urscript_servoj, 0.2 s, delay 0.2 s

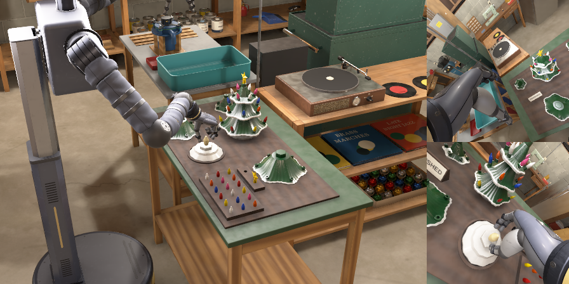R joints 34 32 -67 99 13 -63 58, 510 -98 887, 0 0 -100, 99 17 0, 40, tips 14 20 124, 24 74 125, 6 74 125, -10 40 66, -21 39 59. L joints 83 54 -52 115 68 -100 51, 520 241 1309, 0 0 -100, -100 0 0, 96, tips 15 12 123, 21 -106 124, 4 -106 125, -13 -107 122, -28 -104 102. Torso joints 854. Base. Camera -143 -1928 2037, 30 80 -52, 94 -35 -1
servoj([0.5895, 0.5638, -1.1638, 1.7335, 0.2191, -1.1057, 1.0041]) # right
rq_move(149) # right
set_thumb([0.014, 0.020, 0.124]) # right
set_index([0.024, 0.074, 0.125]) # right
set_middle([0.006, 0.074, 0.125]) # right
set_ring([-0.010, 0.040, 0.066]) # right
set_little([-0.021, 0.039, 0.059]) # right
servoj([1.4454, 0.9371, -0.9028, 2.0068, 1.1831, -1.7489, 0.8855]) # left
rq_move(0) # left
set_thumb([0.015, 0.012, 0.123]) # left
set_index([0.021, -0.106, 0.124]) # left
set_middle([0.004, -0.106, 0.125]) # left
set_ring([-0.013, -0.107, 0.122]) # left
set_little([-0.028, -0.104, 0.102]) # left
set_torso([0.854])
set_base([0.000, 0.000, 0.0000])

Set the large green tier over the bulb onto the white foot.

servoj([0.6626, 0.6385, -1.2058, 1.7506, 0.4130, -0.9547, 0.7558]) # right
set_thumb([0.014, 0.020, 0.125]) # right
set_index([0.024, 0.075, 0.125]) # right
set_middle([0.006, 0.075, 0.125]) # right
set_base([0.000, 0.000, 0.0004])
